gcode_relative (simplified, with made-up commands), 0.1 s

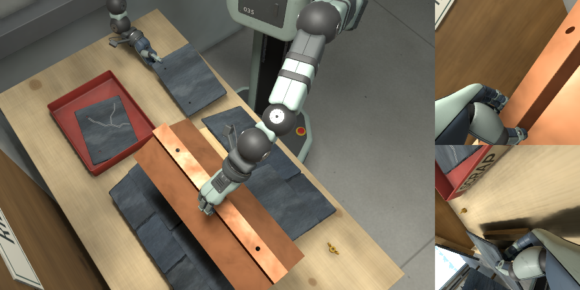R 266 -296 873, 17 95 27, 6 26 -96, 2, tips 13 33 104, 14 47 105, 3 49 105, -10 46 101. L 680 143 1092, 0 0 -100, -91 41 0, 34, tips 12 -13 105, 17 -60 106, 3 -60 105, -10 -61 102. Base. Camera 973 325 2037, -40 -23 -89, -48 88 -1

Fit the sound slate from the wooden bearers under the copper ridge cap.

T1 G91 G1 X8.4 Y3.1 Z20.4 A1.9 B-0.5 C-0.2 S0.0
T2 G91 G1 X0.0 Y0.0 Z0.0 A0.0 B0.0 C0.0 S19.6
